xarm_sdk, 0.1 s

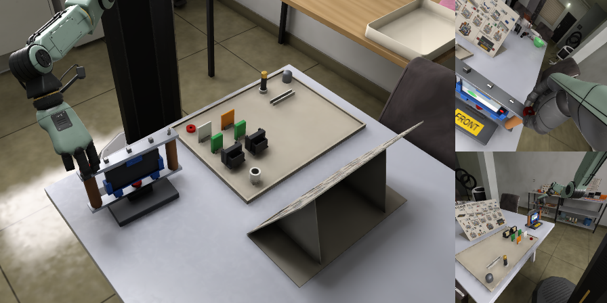R 682 -42 954, 1 0 -100, 83 55 0, 17, tips 18 37 149, 31 73 150, 7 74 150, -14 52 67. Base. Camera 1455 265 1778, -70 3 -71, 4 100 1
arm.set_servo_cartesian([682.4, -41.6, 954.1, 179.7, 0.2, 123.6])
arm.set_gripper_position(129)
arm.move_thumb(18.5, 37.2, 148.6)
arm.move_index(31.3, 73.2, 150.0)
arm.move_middle(7.3, 74.2, 149.6)
arm.move_ring(-13.5, 51.7, 67.4)
base.move(0.0, 0.0, 0.0)

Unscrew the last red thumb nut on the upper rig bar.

arm.set_servo_cartesian([683.3, -42.6, 954.1, 179.7, 0.2, 140.6])
arm.set_gripper_position(17)
arm.move_thumb(18.6, 61.1, 140.6)
arm.move_index(29.0, 60.2, 145.8)
arm.move_middle(7.3, 62.7, 144.7)
arm.move_ring(-13.5, 50.9, 68.0)
base.move(-0.2, 0.0, 0.0)
